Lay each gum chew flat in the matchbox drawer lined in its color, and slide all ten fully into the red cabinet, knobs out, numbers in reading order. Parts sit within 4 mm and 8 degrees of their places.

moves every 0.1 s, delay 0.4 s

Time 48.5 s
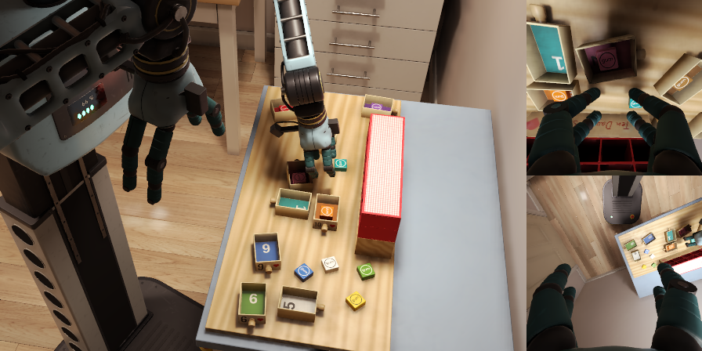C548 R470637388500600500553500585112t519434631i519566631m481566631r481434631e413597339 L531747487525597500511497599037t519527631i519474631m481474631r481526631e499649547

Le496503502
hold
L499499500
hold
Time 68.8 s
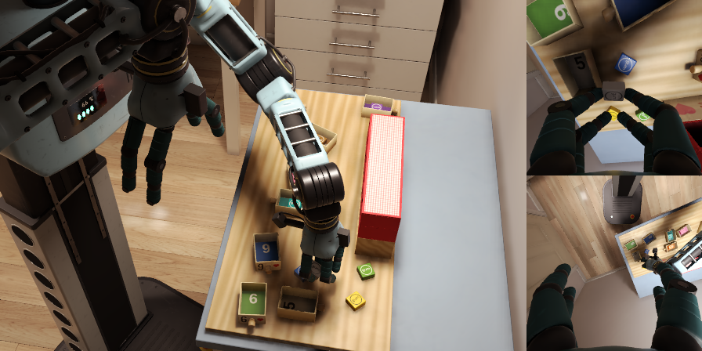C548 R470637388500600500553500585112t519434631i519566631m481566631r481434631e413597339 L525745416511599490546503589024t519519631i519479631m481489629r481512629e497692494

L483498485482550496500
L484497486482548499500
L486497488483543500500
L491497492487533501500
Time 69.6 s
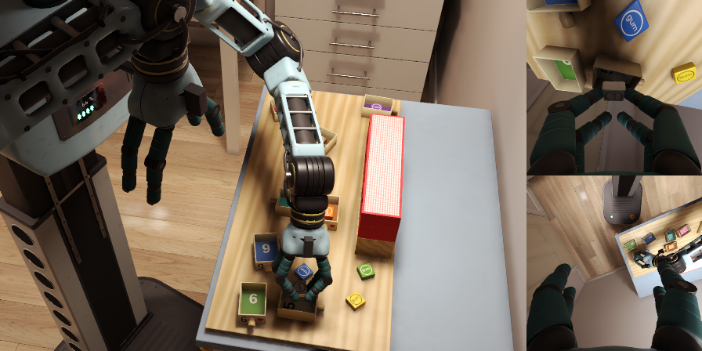C548 R470637388500600500553500585112t519434631i519566631m481566631r481434631e413597339 L513744404491587451600508496024t519519631i519479631m481489629r481512629e502687505

hold
hold
L500504500
L500509501500501501500
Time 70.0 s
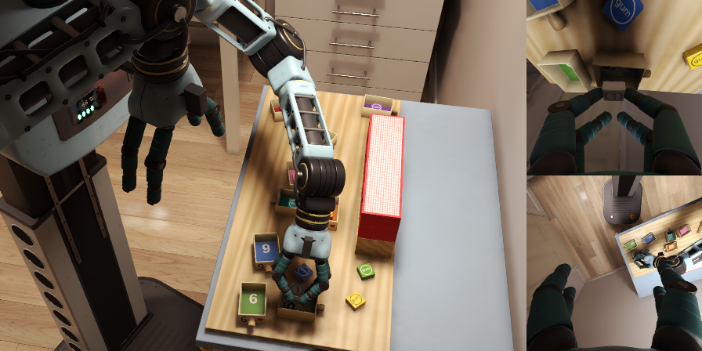C548 R470637388500600500553500585112t519434631i519566631m481566631r481434631e413597339 L512744403483584448598508482024t519519631i519479631m481489629r481512629e503686505

L499514501
L499515501
L499513501
L499510501
hold
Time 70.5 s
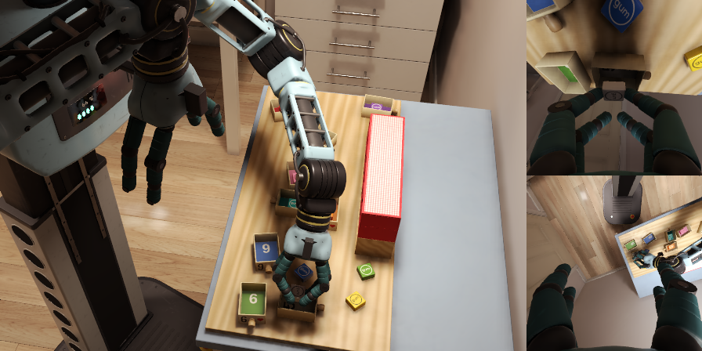C548 R470637388500600500553500585112t519434631i519566631m481566631r481434631e413597339 L512745403482583448598509482024t519519631i519479631m481489629r481512629e503686505

hold
hold
hold
Lt500496499i500507498
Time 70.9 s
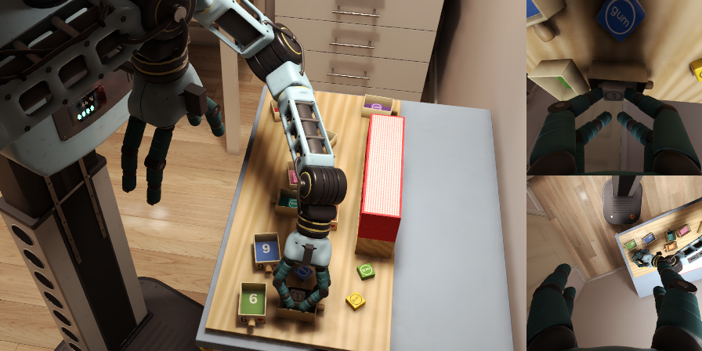C548 R470637388500600500553500585112t519434631i519566631m481566631r481434631e413597339 L512750403482583448598510481024t519519631i519479631m481489629r481512629e502687504

Lt500499500i500502499
Lt500501500i500499500m500499500r500501500
Lt500503500i500497500m500497500r500503500
Lt500504500i500497500m500496500r500504500
hold
Lt500501500i500498500
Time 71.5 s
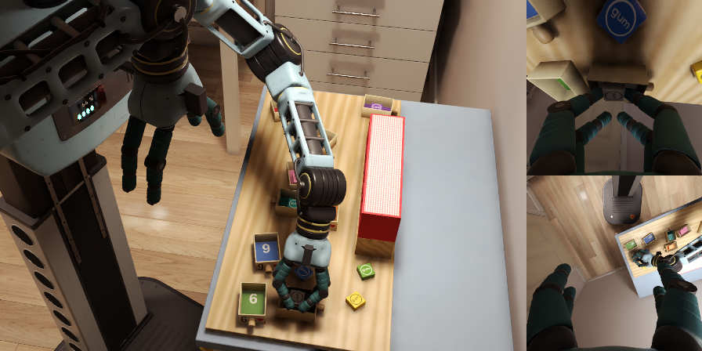C548 R470637388500600500553500585112t519434631i519566631m481566631r481434631e413597339 L512750403482583448598509481025t519520631i519479631m481489629r481512629e502688504

L500500500
L500499500i500497500
L500495500
L499490501
L499483502501501499500
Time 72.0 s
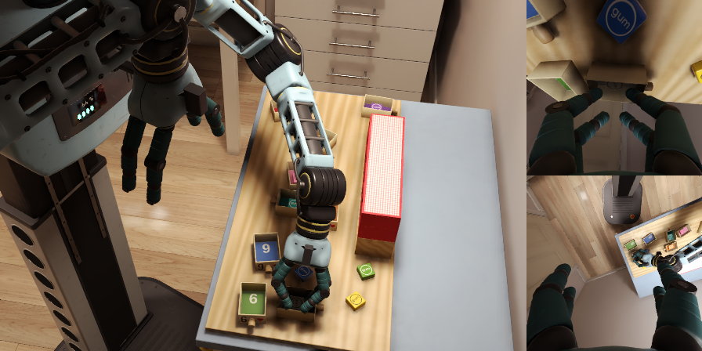C548 R470637388500600500553500585112t519434631i519566631m481566631r481434631e413597339 L512750403482583448598509481030t519522631i519477631m481485629r481516629e502688504

L500479504502502499500t500503500i500498500m500492501r500507501
L503481510507509497500t500504500m500491502r500509502
L506487519512516495500i500499500m500491502r500509502
L510492530518526490500m500494501
L513493537522532486500m500496501
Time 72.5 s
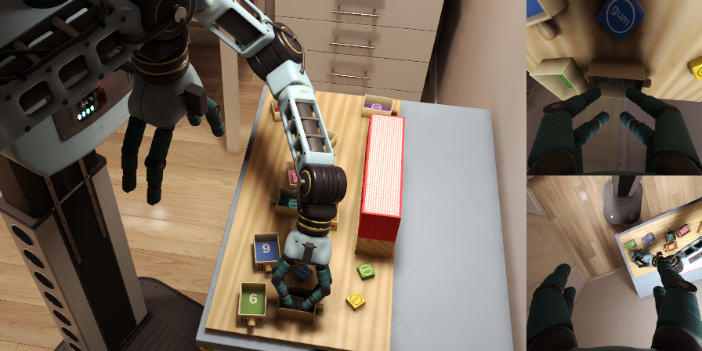C548 R470637388500600500553500585112t519434631i519566631m481566631r481434631e413597339 L512748403482584448598509481032t519523631i519474631m481485629r481516629e503687504

L514493541524536482500
L513493542524537480500r500501500
L511495538520534480500
L508498532516528483500
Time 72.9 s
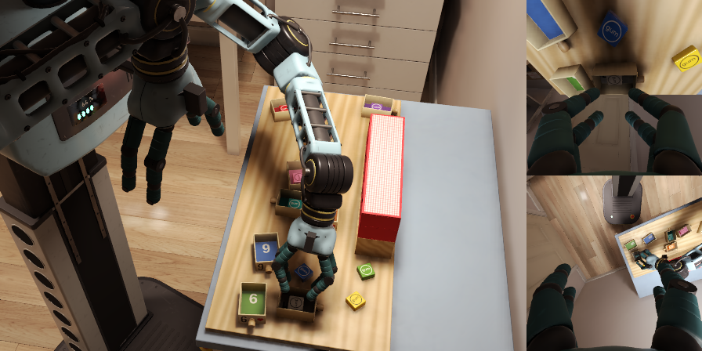C548 R470637388500600500553500585112t519434631i519566631m481566631r481434631e413597339 L514743408480589460595507468037t519526631i519473631m481476630r481524631e507683504

L505507521510519488500
L503516512506511493500
L501520505
L499518502
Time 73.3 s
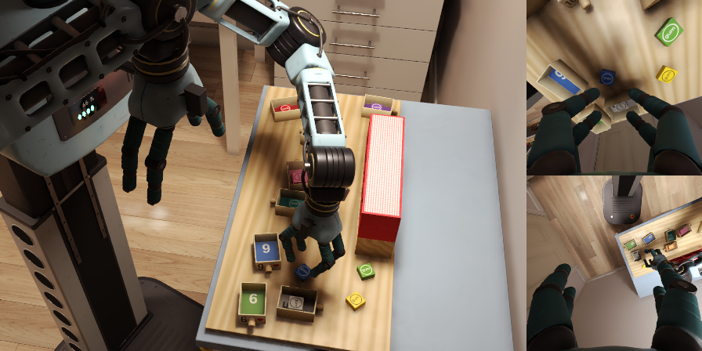C548 R470637388500600500553500585112t519434631i519566631m481566631r481434631e413597339 L518741422490599490576501435037t519527631i519473631m481474631r481526631e512677503

L499511501
hold
hold
hold
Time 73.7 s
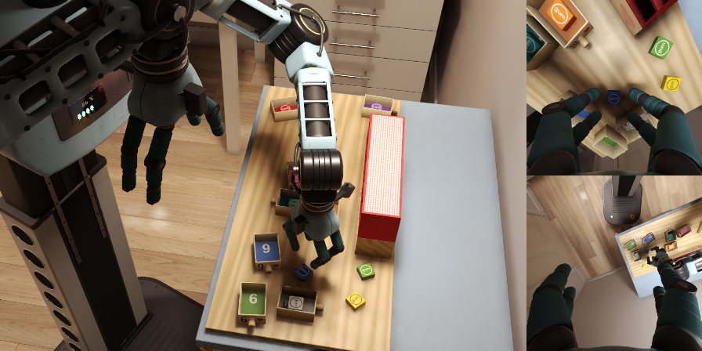C548 R470637388500600500553500585112t519434631i519566631m481566631r481434631e413597339 L520746427500600500564500423037t519527631i519473631m481474631r481526631e513677502

L499500500
hold
L499504500
L499510500500501500500
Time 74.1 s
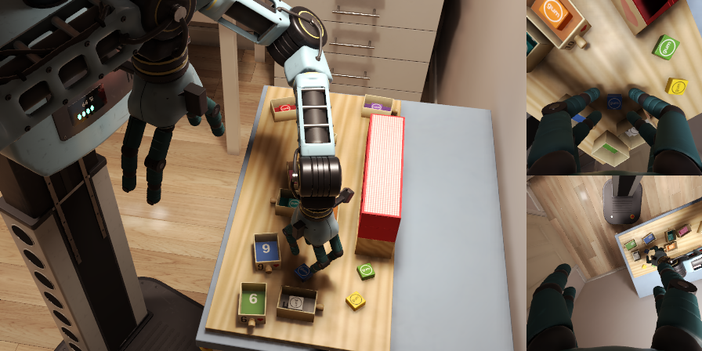C548 R470637388500600500553500585112t519434631i519566631m481566631r481434631e413597339 L520748428500600500564500423037t519527631i519473631m481474631r481526631e512677502

L499517501
L499522501
L499522501
L499519500
L499513500t500495500i500505500m500505500r500496500
hold
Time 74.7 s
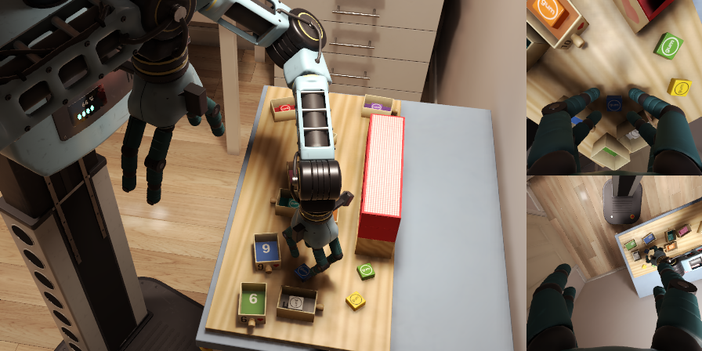C548 R470637388500600500553500585112t519434631i519566631m481566631r481434631e413597339 L520751428500600500563501422037t519527631i519473631m481474631r481526631e511678501

Lm500505500r500496500
Lt500496500i500505500m500505500r500496500
Lt500496500i500505500m500504500r500496500
Lt500496500r500496500
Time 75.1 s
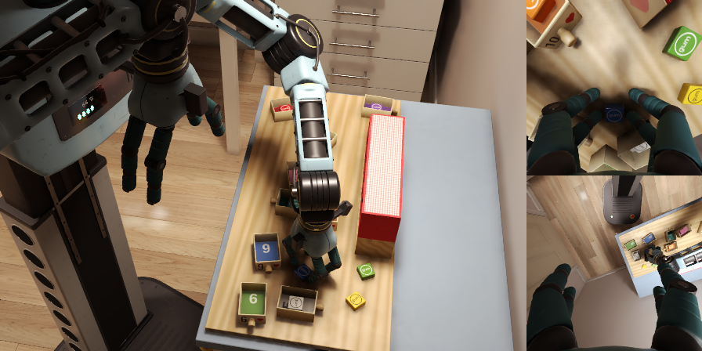C548 R470637388500600500553500585112t519434631i519566631m481566631r481434631e413597339 L520758427500600500563501422033t519524631i519475631m481476631r481525631e510680500

Lt500499499i500503499m500504498r500496499
Lt500497499i500506498m500508497r500493498
L500497501t500498499i500505498r500493498
L499491501m500508498r500493498
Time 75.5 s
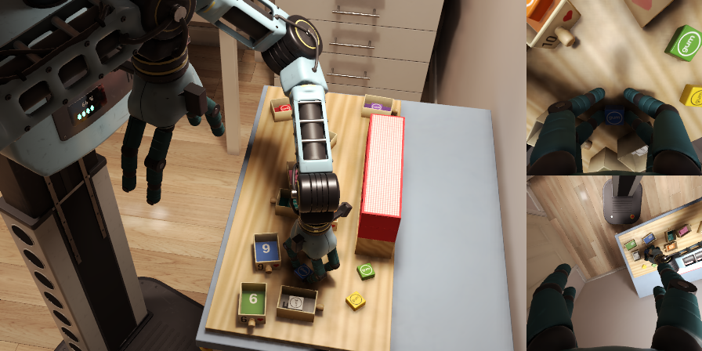C548 R470637388500600500553500585112t519434631i519566631m481566631r481434631e413597339 L520758427500600500563500422022t519519631i519481631m481480631r481521631e510680500

L499483501
L499474500
L497471502501503500500
L492472504501508500500
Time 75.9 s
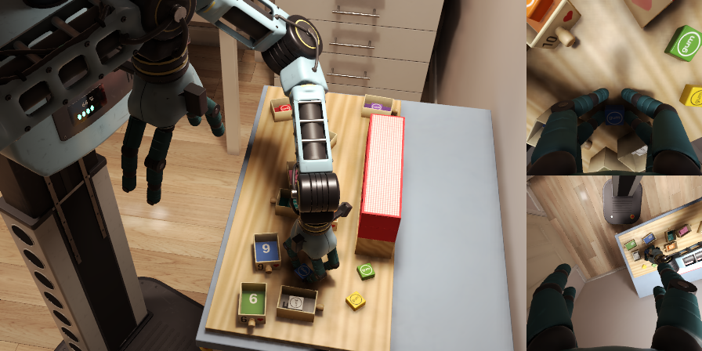C548 R470637388500600500553500585112t519434631i519566631m481566631r481434631e413597339 L520758428500600500563500422015t519516630i519486629m481481631r481521631e510680500

L483480510503517501500
L473488515504528502500
L465495519505536503500
L461498520506540503500
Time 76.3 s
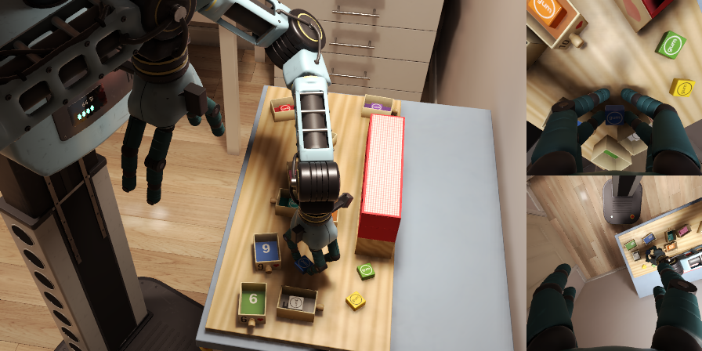C548 R470637388500600500553500585112t519434631i519566631m481566631r481434631e413597339 L520750428500600500562500421014t519516630i519487629m481481631r481521631e512678502

L465500517505535502500
L475500513504525501500
L485500507502514501500
hold
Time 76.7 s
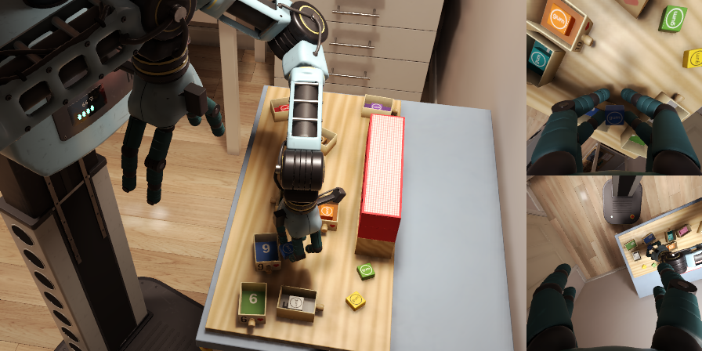C548 R470637388500600500553500585112t519434631i519566631m481566631r481434631e413597339 L510746433499600505530505405013t519516630i519487629m481481631r481521631e513675505

hold
L498500501
hold
hold
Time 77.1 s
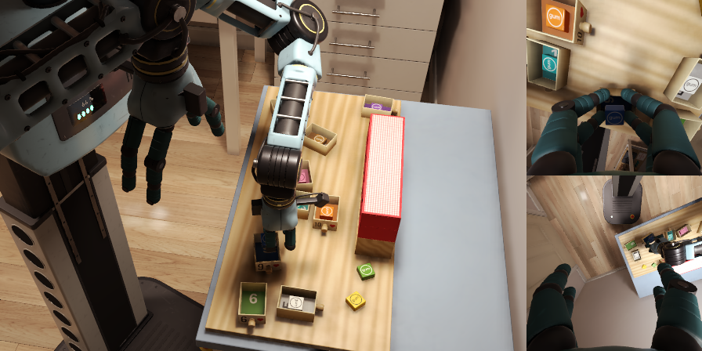C548 R470637388500600500553500585112t519434631i519566631m481566631r481434631e413597339 L504746436500600508509508401013t519516630i519487629m481481631r481521631e513675506

hold
L499504501
L500509500501501500500
L500513500
L499514500
L499513501
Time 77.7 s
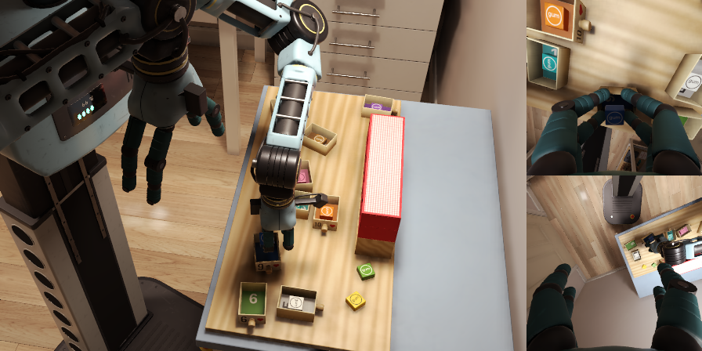C548 R470637388500600500553500585112t519434631i519566631m481566631r481434631e413597339 L503746436499600509508509401013t519516630i519487629m481481631r481521631e513675506

L499510501
hold
hold
hold
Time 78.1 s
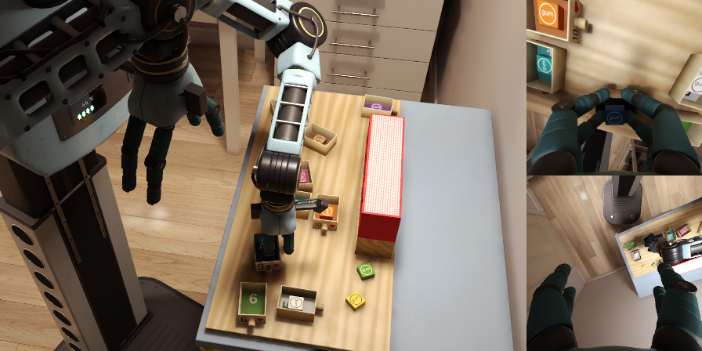C548 R470637388500600500553500585112t519434631i519566631m481566631r481434631e413597339 L503750436499600510507510401013t519516630i519487629m481481631r481521631e512676505

hold
Li500499500m500506498r500494498
Lt500503501i500496501m500502499r500497499
Lt500506501i500491502m500497500r500501500
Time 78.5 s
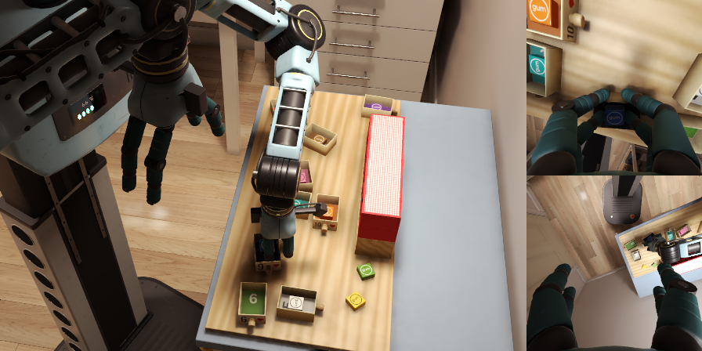C548 R470637388500600500553500585112t519434631i519566631m481566631r481434631e413597339 L503752437499600510507510401014t519516630i519487629m481481631r481521631e512677504

Lt500507501i500491502m500496500r500502500
Lm500496500r500503500
Lr500502500
L499497500m500499500
L499493500
L501489499499501500500
L505487497499504500500
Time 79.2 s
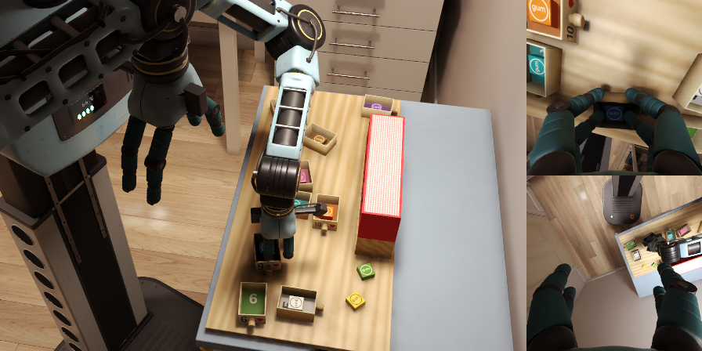C548 R470637388500600500553500585112t519434631i519566631m481566631r481434631e413597339 L503752437499600510507510401028t519523631i519478631m481477631r481523631e512677504

L516489489499512500500t500502500i500498500m500498500r500502500
L532493478499524500500
L549497468498536500500r500501500
L561498460497546501500
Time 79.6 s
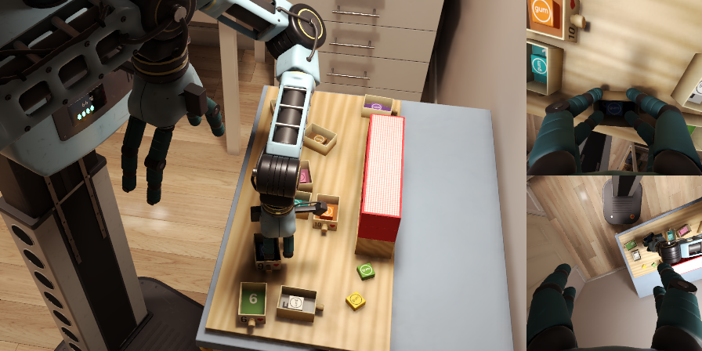C548 R470637388500600500553500585112t519434631i519566631m481566631r481434631e413597339 L503751436499600509507509401030t519523631i519477631m481477631r481524631e512677505

L569499459496551501500
L573498461495553501500
L572498473495552501500
L567498488496550502500
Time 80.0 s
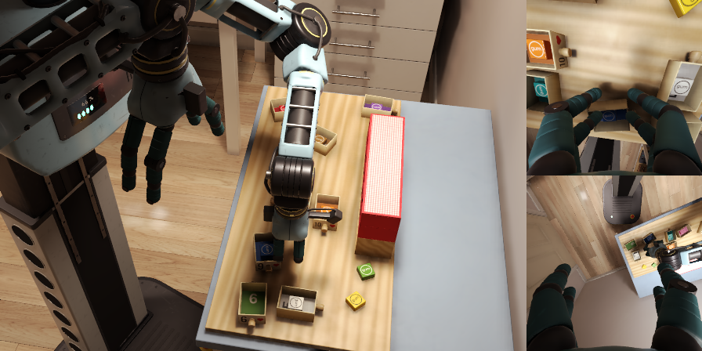C548 R470637388500600500553500585112t519434631i519566631m481566631r481434631e413597339 L512748431501600508485508401033t519525631i519476631m481475631r481525631e515674500

L554498503497542501500
L535499511497530501500
L517499512498518500500
hold
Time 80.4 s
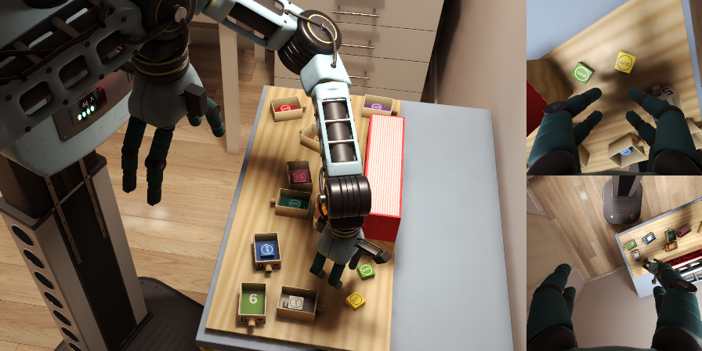C548 R470637388500600500553500585112t519434631i519566631m481566631r481434631e413597339 L535748418501600504434503425034t519525631i519475631m481475631r481525631e518670488

hold
L499499502
hold
hold
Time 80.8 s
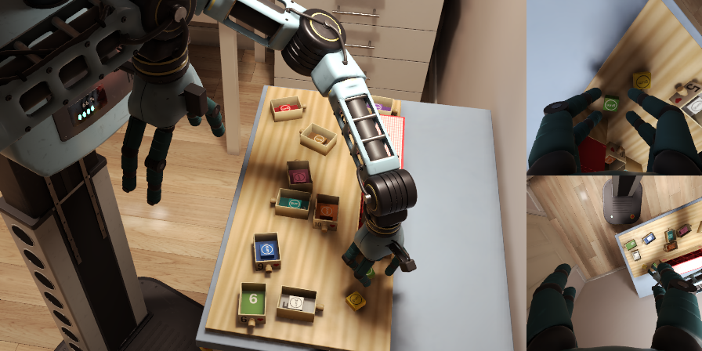C548 R470637388500600500553500585112t519434631i519566631m481566631r481434631e413597339 L549748420500600500410500456034t519525631i519475631m481475631r481525631e519667485

L499507501
L499514501500499500500
L498521501
L499523501
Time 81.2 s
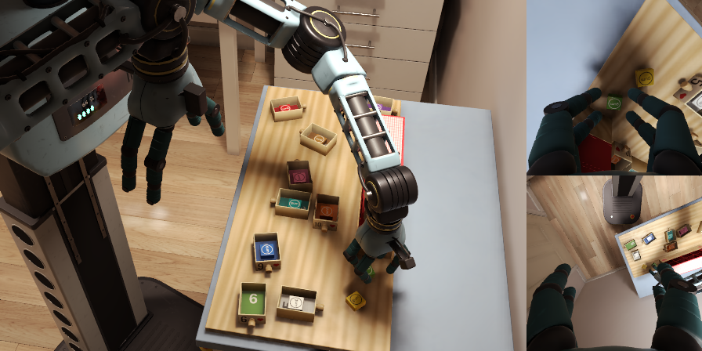C548 R470637388500600500553500585112t519434631i519566631m481566631r481434631e413597339 L549748420500600500409500458034t519525631i519475631m481475631r481525631e519667486

L499521500
L499517501t500496500i500505500m500504500r500495500
hold
Lt500496500i500505500m500504500r500495500
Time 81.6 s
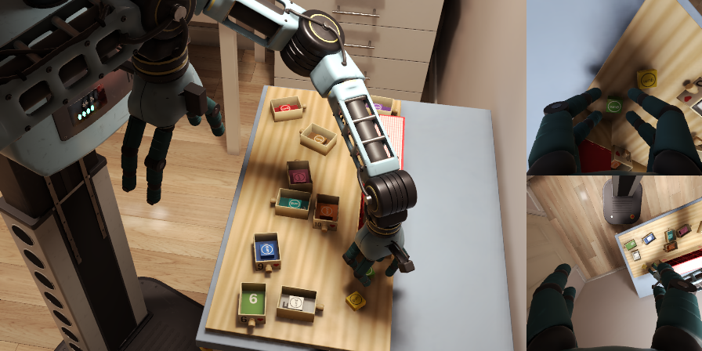C548 R470637388500600500553500585112t519434631i519566631m481566631r481434631e413597339 L549753421500600500409500458034t519525631i519475631m481475631r481525631e518669484

Lt500496500i500504500m500504500r500496500
Lt500496500m500504500r500500501
L499500500t500498500i500504499m500504499r500495499
Lt500497499i500507498m500508498r500491497
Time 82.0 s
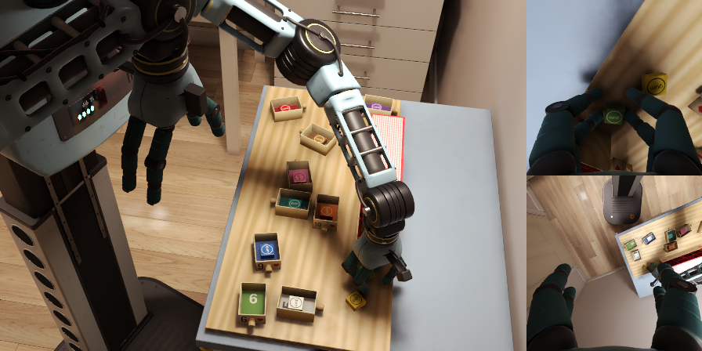C548 R470637388500600500553500585112t519434631i519566631m481566631r481434631e413597339 L549758421500600500409500458027t519522631i519479631m481478631r481521631e516671482

hold
L499499501t500496499i500507498m500509498r500489497
L499493501
L499486501
